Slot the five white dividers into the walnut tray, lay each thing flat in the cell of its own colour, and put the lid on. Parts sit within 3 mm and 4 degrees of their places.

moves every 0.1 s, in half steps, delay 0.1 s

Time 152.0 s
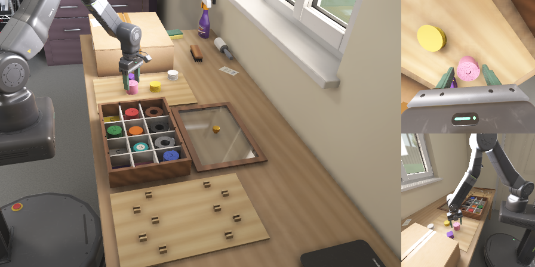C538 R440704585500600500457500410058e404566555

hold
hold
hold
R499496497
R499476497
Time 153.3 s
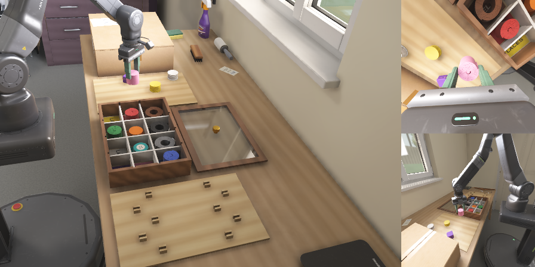C538 R446681563500600500457500410047e400548534

R531500375
R531500375
R531498375
R531498375
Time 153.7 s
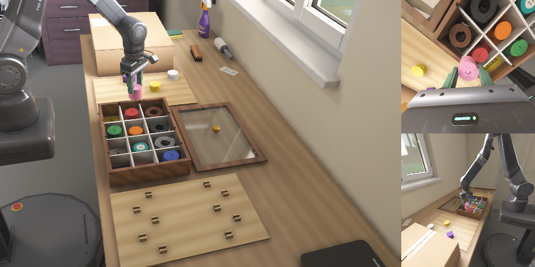C538 R452681537500600500457500410047e405544521

R531498375
R532500373
R532500373
R531500375
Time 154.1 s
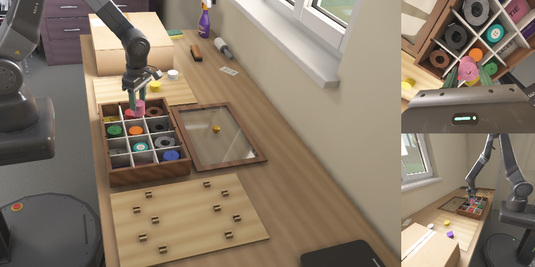C538 R459681510500600500457500410047e411542508

R531500375
R533500376
R532500378
R528504389
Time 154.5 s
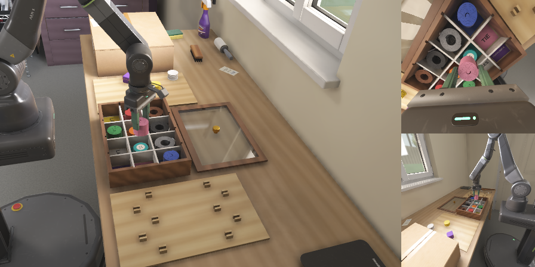C538 R465681483500600501457500410047e416543494

R525510405
R517516434
R509520463
R503512486
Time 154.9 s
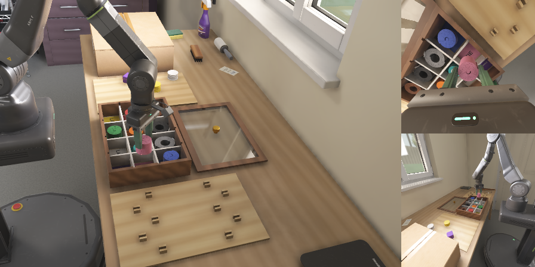C538 R469683465500600500457500410047e422546483

R501504498
hold
hold
hold
hold
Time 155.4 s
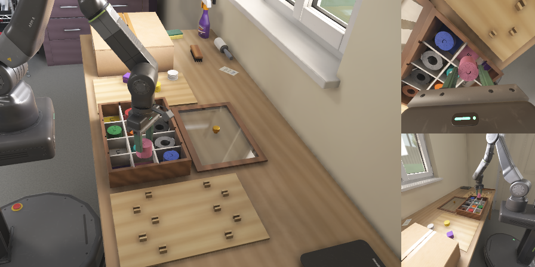C538 R469685464500600500457500410047e424547482

hold
R497498503
hold
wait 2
R500508500
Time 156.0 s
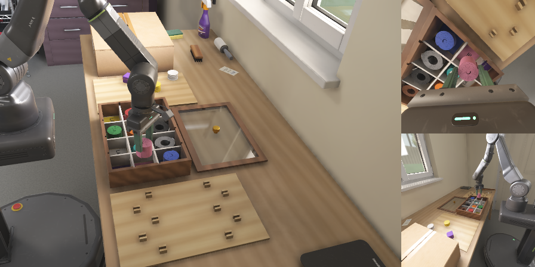C538 R469685464500600500457500410047e424547482

R500520500
R500534500
R497542501
R497544501
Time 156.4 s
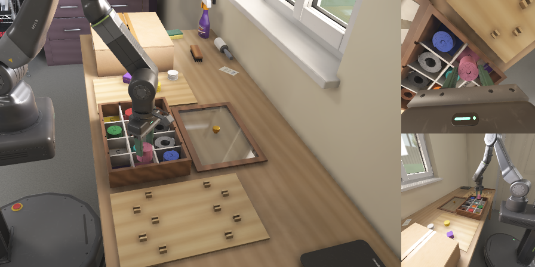C538 R470690464500600500457500410047e427550482

R497542501
R498538499
R498532499
R497522501
